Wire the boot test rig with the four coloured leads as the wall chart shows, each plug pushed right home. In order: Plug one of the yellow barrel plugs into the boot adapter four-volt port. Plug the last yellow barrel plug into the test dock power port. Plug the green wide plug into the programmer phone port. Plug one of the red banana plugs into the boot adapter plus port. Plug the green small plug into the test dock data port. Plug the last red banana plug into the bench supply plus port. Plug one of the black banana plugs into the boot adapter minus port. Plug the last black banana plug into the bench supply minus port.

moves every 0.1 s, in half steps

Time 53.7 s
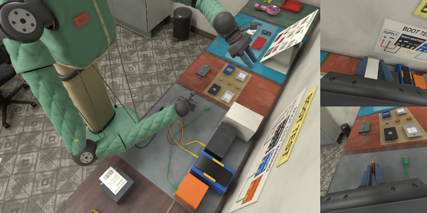C557 R544753433537559572588501453010e414714334 L599659410565559452441500419032e552663556

R486440504546524483500
R495454495550532480500
R504464487545538477500
R509470482541542476500
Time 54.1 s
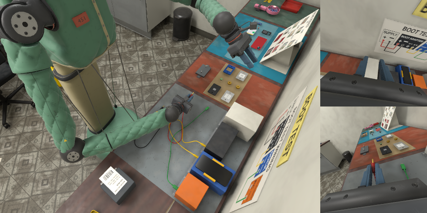C557 R544744432561527575576508436010e396723340 L599659410565559452441500419032e552663556

R511474478537548474500
R512478474526552474500
R511484468520556475500
R515488463513558480500
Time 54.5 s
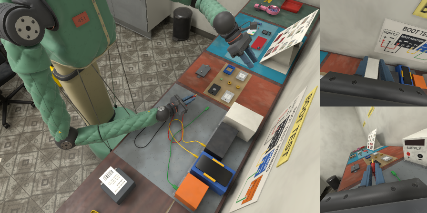C557 R547740426587501550550511414010e379734361 L599659410565559452441500419032e552663556

R514492461508560485500e473530587
R515492463502554490500e510500502
R511498468497546496500e526492474
R513502466496542503500e528496488
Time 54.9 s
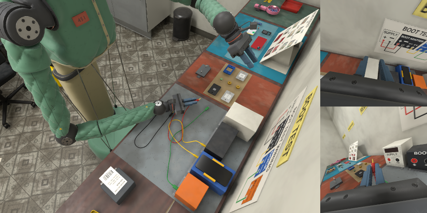C557 R550740419599496515516509402010e377737367 L599659410565559452441500419032e552663556

R511506468495540509500e526504512
R513506464494544515500e534504523
R514510461495550523500
R518514457499550533500
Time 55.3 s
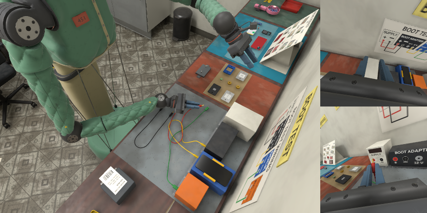C557 R554742411598509482481506402010e382738371 L599659410565559452441500419032e552663556

R521520452504548542500
R523522452509544545500
R525524454515540546500
R529528453519532548500
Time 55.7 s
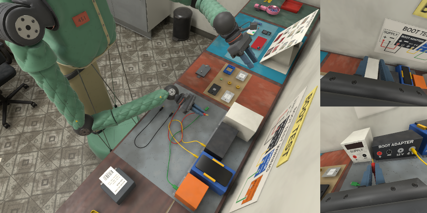C557 R560748401580541457452502412010e395739381 L599659410565559452441500419032e552663556

R534530454523526545500
R534524458520520535500
R533520465516512526500
R528514471510506515500
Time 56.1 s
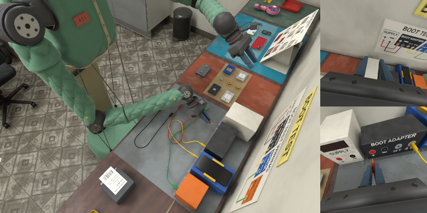C557 R567754393562564455441499419010e410736386 L599659410565559452441500419032e552663555

R523508476
R510504488
R501498496500500500500
hold
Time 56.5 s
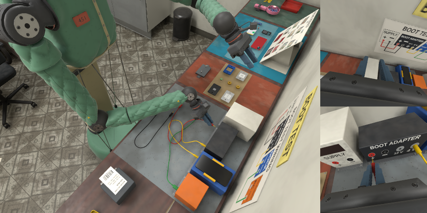C557 R570755390560566455441499419010e414735386 L599659410565559452441500419032e552663556

hold
R505498495
R511498490502502498500
R511498490
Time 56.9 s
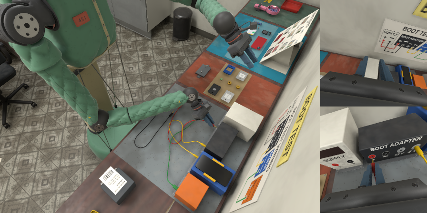C557 R572755389561566455440500420010e415734386 L599659410565559452441500419032e552663556

R509498493
R507496493
R505496493e517496504
R505496491e517496505
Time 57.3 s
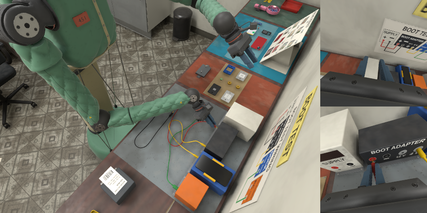C557 R574755388561565455440500420010e417734386 L599659410565559452441500419032e552663556

R509496491
hold
hold
hold
hold
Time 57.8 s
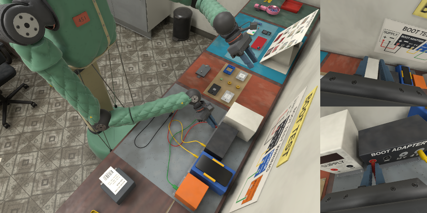C557 R575755387560566455440500420010e418734386 L599659410565559452441500419032e552663556

R503496495
R507496493
R511496490
R514496488
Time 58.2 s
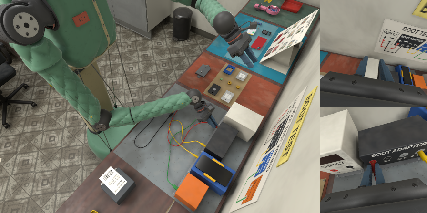C557 R575755387560566455440500420010e419733386 L599659410565559452441500419032e552663556

R514496486
R512496488
hold
hold
R505496493
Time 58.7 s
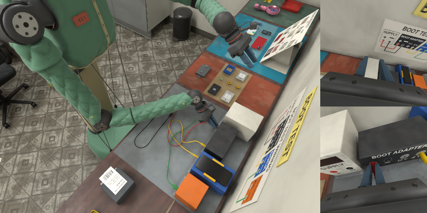C557 R576755386560567455440500420010e420733385 L599659410565559452441500419032e552663555

R501496496
R500496498
hold
hold
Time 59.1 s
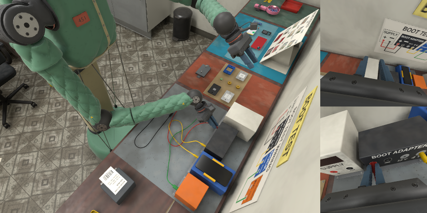C557 R576755386560566455440500420010e419733385 L599659410565559452441500419032e552663555

R500496498498500498522
hold
hold
hold
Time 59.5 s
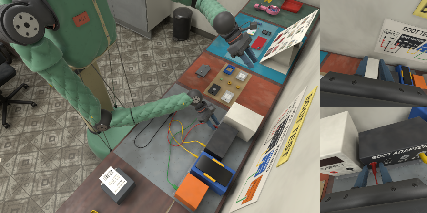C557 R577755386561565454440500420032e420733385 L599659410565559452441500419032e552663556

hold
hold
R492482503
R487466510500498498500
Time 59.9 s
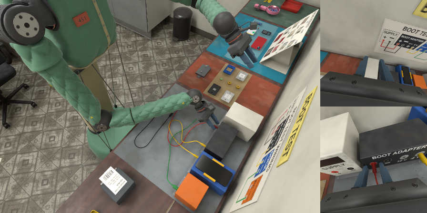C557 R576753386561565455440500420032e419733385 L599659410565559452441500419032e552663556

R484446525494492489500
R483434537487484480500
R487440545483472468500e463506471
R491454548482460462500
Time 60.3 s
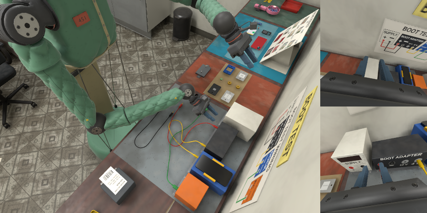C557 R573742395577549460453501412032e413734381 L599659410565559452441500419032e552663556

R493474550484452464500
R498482551489446469500
R498492551495440479500
R495498549496438488500
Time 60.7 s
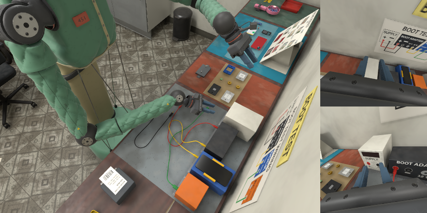C557 R573739406595531492491500400032e404732364 L599659410565559452441500419032e552663556

R492506544498440500500
R492510538499444508500e552414365
R491510532498450512500e568402374
R490512528496458515500e581390382
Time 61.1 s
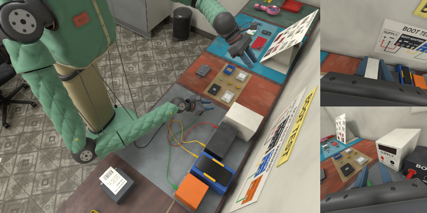C557 R571741414589536526529499404032e412717337 L599659410565559452441500419032e552663556

R489512522495462517500e595376390
R489514518495466517500
R490512516493468517500
R490514516491470520500
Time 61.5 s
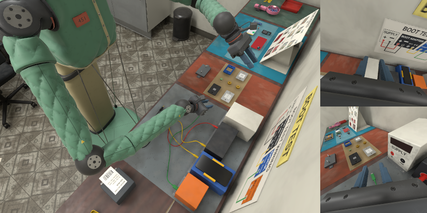C557 R570745418576548544550499414032e429693319 L599659410565559452441500419032e552663556

R490516512489472520500e613360458
R490520512489474518500e616358476
R489520510489476518500e618356492
R491520505490482514500e604376506
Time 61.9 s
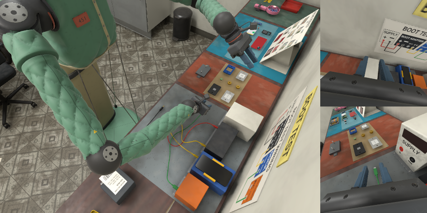C557 R568750421561560552565500424032e449668312 L599659410565559452441500419032e552663556

R492520501493488509500e577412515
R492512501e553446516
R496502501498498502500e534468513
Re524480511
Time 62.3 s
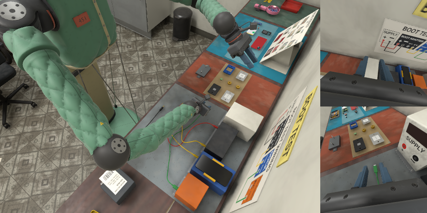C557 R567752421558563553567500426032e456657313 L599659410565559452441500419032e552663556

hold
hold
hold
hold
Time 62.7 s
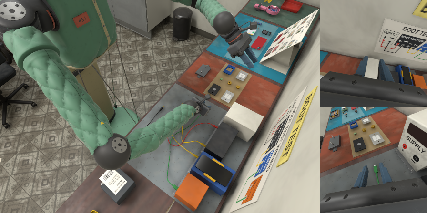C557 R567752421557563553568500426032e457657313 L599659410565559452441500419032e552663556

R496498503
hold
hold
R501510504500498500500
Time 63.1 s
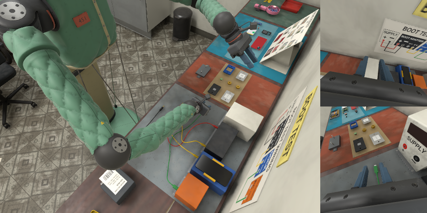C557 R568753421557563553568500426032e457657313 L599659410565559452441500419032e552663556

R505524507
R507538509
R507546509500498500500
R503542508
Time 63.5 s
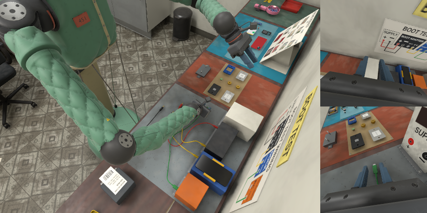C557 R570761423556563554569500428032e461660318 L599659410565559452441500419032e552663556

R500532502
R496518501
hold
hold
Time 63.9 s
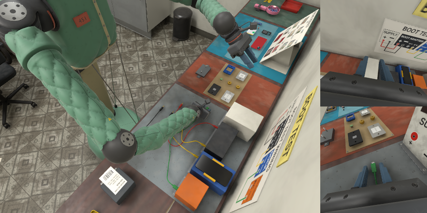C557 R570765423556563554569500428032e461662320 L599659410565559452441500419032e552663556

hold
R496498501500500500468
hold
hold
hold
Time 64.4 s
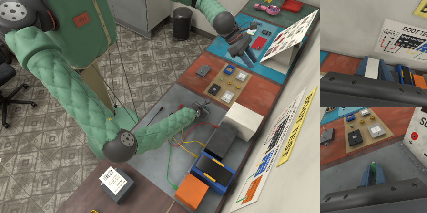C557 R570765423556563554569500428013e461662320 L599659410565559452441500419032e552663556

hold
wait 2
R496482499e511488504
R493466493500502500500e505480493
R480448473500506500500e481476469
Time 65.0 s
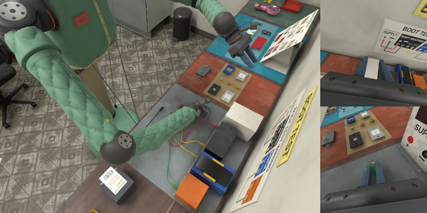C557 R569761422557563553568500427013e460661318 L599659410565559452441500419032e552663556

R466436451500512500500e448492449
R454434426502526498500e402534440
R448444411504538497500e371566447
R444456397503546495500e358580461
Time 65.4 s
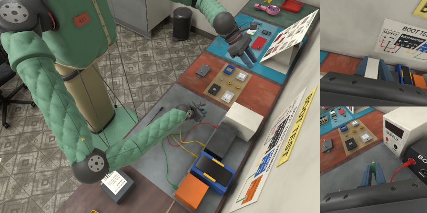C557 R560748405567562540551501414013e438668305 L599659410565559452441500419032e552663556

R445462389501552494500
R442472383501558494500
R442478383501560494500
R441488380501562494500
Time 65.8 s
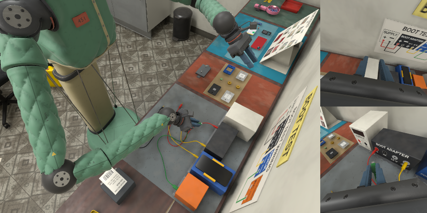C557 R548742381580560510512500401013e408683301 L599659410565559452441500419032e552663557

R438494374499566494500
R438502374499564496500
R438510372500566500500
R443522379501562504500
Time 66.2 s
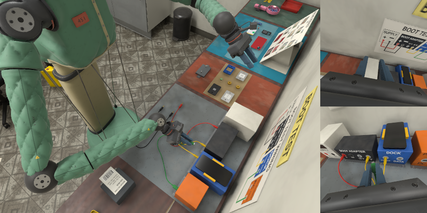C557 R536743354576559473466501406013e389692303 L599659410565559452441500419032e552663556

R454532396501556508500
R469540416501544508500
R485542442503530506500
R497536464503516504500
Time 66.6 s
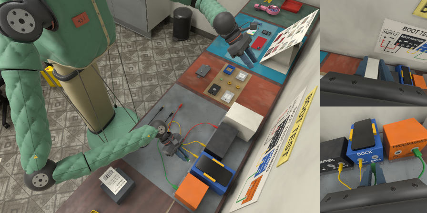C557 R531752338563563455442500419013e385696305 L599659410565559452441500419032e552663556

R501526482500506502500
R501514492
R498504498500502500500
hold
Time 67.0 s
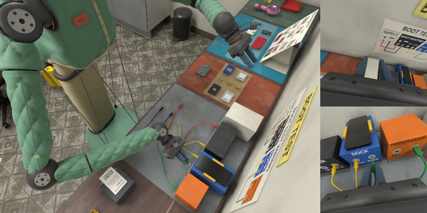C557 R531755336562563454440500420013e385697307 L599659410565559452441500419032e552663556

hold
R506498497
R513498492500498498500
R513496490
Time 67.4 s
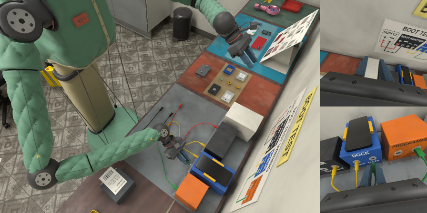C557 R533755335563563454441500420013e386697307 L599659410565559452441500419032e552663556

R509496493
R505498495
hold
hold
hold
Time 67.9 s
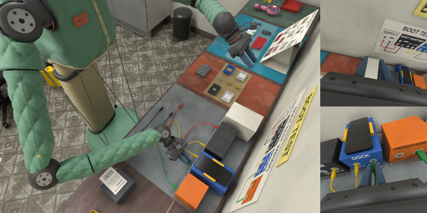C557 R535755334563563454441500419013e387696307 L599659410565559452441500419032e552663556

R500496498
R503498495
R505498493
R507496493
